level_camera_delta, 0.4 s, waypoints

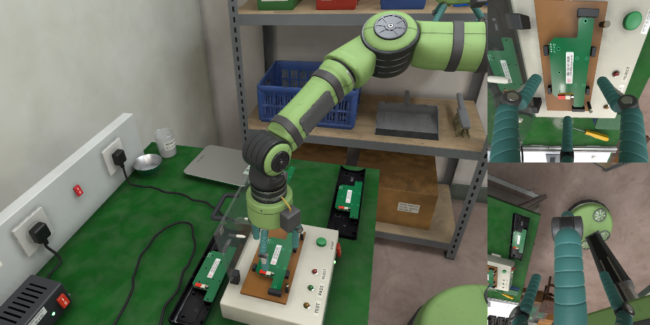R 473 315 920, 0 100 0, 82 0 57, 102. L 9 565 505, 0 100 0, 98 0 17, 81. Camera 674, -5 57 82, 100 8 0

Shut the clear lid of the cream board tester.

R500500500 L500468514502500506462
